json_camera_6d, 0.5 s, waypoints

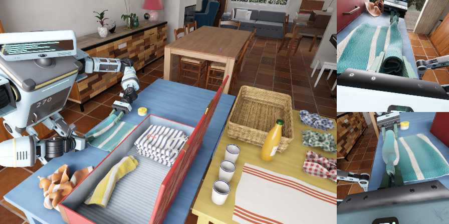R -405 133 1079, 37 -9 93, 92 17 -35, 9. L -325 45 1232, -42 77 -49, -88 -21 43, 46. Base. Camera 740, 4 -84 -54
{"right": {"position": [-0.405, 0.133, 1.079], "rotation": [0.123, -0.982, -0.143, 0.921, 0.167, -0.352], "gripper": 0.009}, "left": {"position": [-0.325, 0.045, 1.232], "rotation": [-0.232, -0.609, -0.758, -0.877, -0.205, 0.434], "gripper": 0.046}, "base": [0.000, 0.000, 0.000]}

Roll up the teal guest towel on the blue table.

{"right": {"position": [-0.405, 0.133, 1.079], "rotation": [0.123, -0.982, -0.143, 0.921, 0.166, -0.352], "gripper": 0.005}, "left": {"position": [-0.325, 0.041, 1.229], "rotation": [-0.231, -0.610, -0.758, -0.878, -0.206, 0.433], "gripper": 0.025}, "base": [0.000, 0.000, 0.000]}
